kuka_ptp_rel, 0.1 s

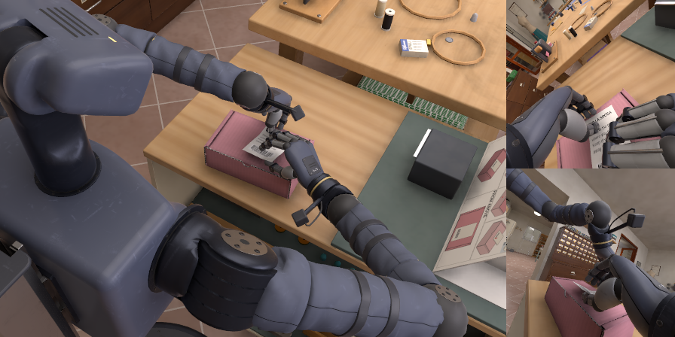R joints 50 54 -85 100 25 30 49, 481 -58 903, 15 83 -54, 41 44 79, 20, tips 13 29 124, 21 64 125, 4 64 126, -12 65 121, -28 67 109. L joints 81 14 -97 91 44 -76 86, 577 -26 886, 0 0 -100, -100 0 0, 14, tips 15 -32 124, 21 -60 125, 4 -61 125, -12 -62 122, -27 -65 109. Torso joints 686. Base. Camera -187 -395 1800, 54 30 -78, 52 -86 3

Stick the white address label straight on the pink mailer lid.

R: PTP_REL {A1 0.03, A2 2.27, A3 -0.16, A4 1.22, A5 -0.29, A6 1.01, A7 0.52}
R: GRIP(20.3)
L: PTP_REL {A1 0.19, A2 0.22, A3 0.14, A4 0.83, A5 0.10, A6 -0.54, A7 0.29}
L: GRIP(16.0)
